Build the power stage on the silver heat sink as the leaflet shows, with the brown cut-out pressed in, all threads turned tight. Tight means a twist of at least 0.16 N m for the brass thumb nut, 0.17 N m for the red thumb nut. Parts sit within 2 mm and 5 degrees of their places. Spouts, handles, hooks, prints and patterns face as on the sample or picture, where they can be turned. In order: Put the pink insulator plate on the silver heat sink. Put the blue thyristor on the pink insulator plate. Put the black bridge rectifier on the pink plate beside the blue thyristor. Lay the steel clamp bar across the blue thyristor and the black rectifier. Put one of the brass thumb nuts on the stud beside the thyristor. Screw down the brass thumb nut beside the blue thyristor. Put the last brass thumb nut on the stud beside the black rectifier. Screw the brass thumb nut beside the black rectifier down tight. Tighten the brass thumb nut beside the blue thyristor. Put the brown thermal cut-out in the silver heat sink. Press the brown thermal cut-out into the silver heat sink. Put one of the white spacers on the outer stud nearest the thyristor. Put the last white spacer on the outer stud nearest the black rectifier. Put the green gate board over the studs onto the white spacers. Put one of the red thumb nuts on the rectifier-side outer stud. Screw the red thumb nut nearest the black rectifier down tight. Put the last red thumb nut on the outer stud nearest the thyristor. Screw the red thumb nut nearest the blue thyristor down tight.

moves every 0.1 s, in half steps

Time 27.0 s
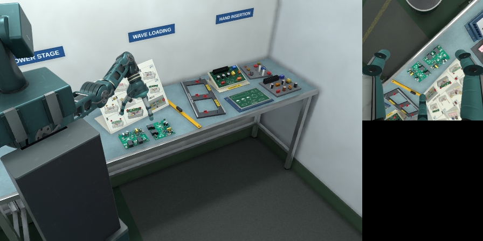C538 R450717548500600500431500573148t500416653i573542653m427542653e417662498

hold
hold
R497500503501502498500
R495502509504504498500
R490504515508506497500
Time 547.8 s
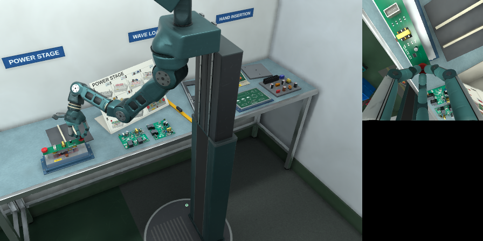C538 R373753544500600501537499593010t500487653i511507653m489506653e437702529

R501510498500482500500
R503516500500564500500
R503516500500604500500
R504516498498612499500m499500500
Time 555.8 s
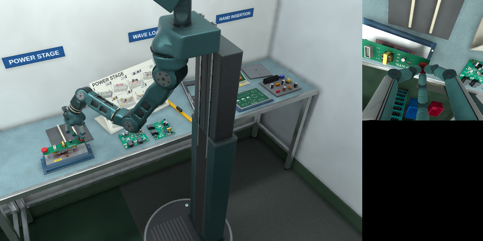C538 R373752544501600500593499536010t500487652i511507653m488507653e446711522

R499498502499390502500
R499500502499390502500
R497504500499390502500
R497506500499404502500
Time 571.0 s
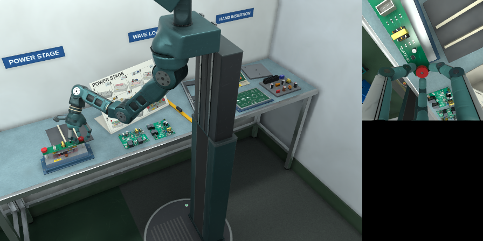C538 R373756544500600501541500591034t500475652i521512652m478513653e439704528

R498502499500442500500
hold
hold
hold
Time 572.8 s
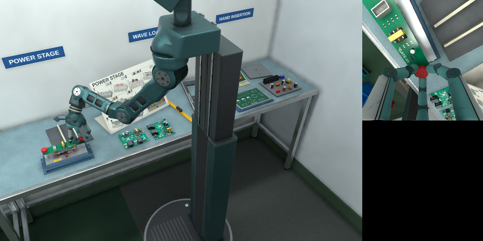C538 R373757544500600500553499585021t500481652i515509651m484509652e441706527

R498498499502580501500t500524486i471484479m530482478
R498498499502582501500
R498498499502582501500
R496498499500582500500
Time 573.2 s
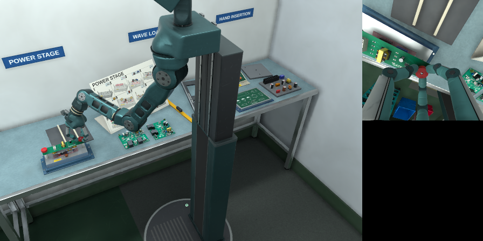C538 R373757544500600500594500535020t500481652i515508651m484509652e448712522

R496498499500582500500
R496498499502576501500
R496498499502550501500
R494498500502522501500
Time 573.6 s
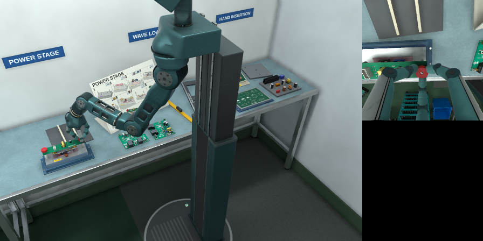C538 R373757544500600500599500487020t500481652i515508651m484509652e450714518

hold
hold
Rt500513494i485491492m516490491
Rt500501500i499500500m501500500
Rt500499500i501500500m499500500
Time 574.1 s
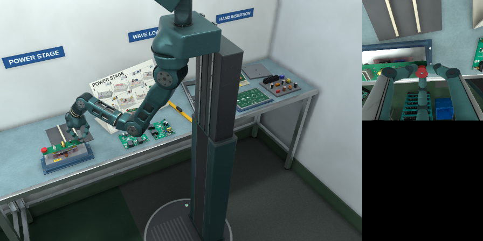C538 R373757544500600500599500486022t500479652i515509652m484509652e450715517

Rt500499500i501501500m499501500
Rt500498499i501500499m499500499
Rt500497500i501501499m499500499
Rt500499500
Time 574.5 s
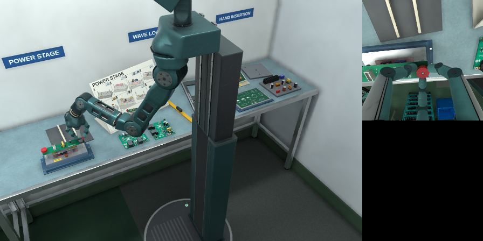C538 R372756544499600500599501484028t500477652i518511652m481511652e450714517

hold
R500498500500496500500
R502492501500492500500
R501484498500482500500
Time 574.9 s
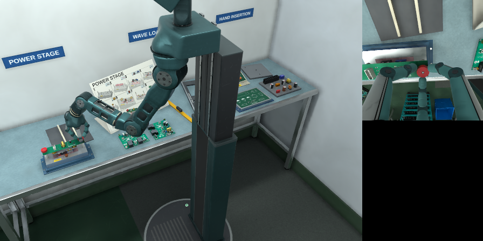C538 R372755544499600500599501488028t500477652i519511651m481511652e450714518

R500474497501470498500
R496452489500464497500t500499500i501501500m498501500
R488424474498466499500i502501501
R483414462500480500500t500498501i503501501m498501501
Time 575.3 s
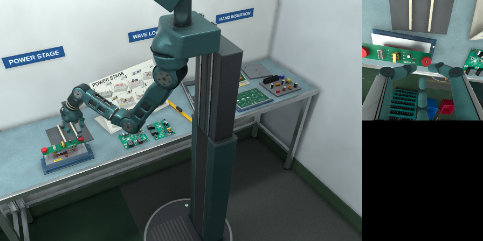C538 R371743540500600501599500512031t500476652i520511652m479512652e446712519

R483424459500496500500
R486444464498506499500
R491464477498508499500
R495480488
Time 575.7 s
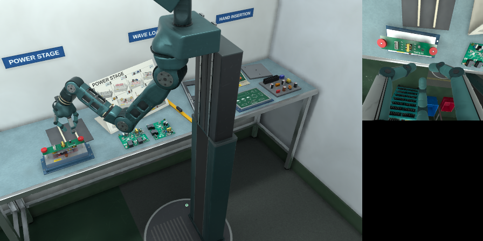C538 R368733534500600500600500510033t500475653i521512652m478512653e440708518

R498492496500502500500
hold
R500500500
hold
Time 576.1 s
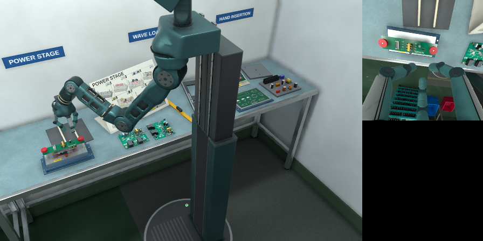C538 R368731533500600500600500509033t500475653i521512652m478512653e440708518

hold
hold
hold
hold
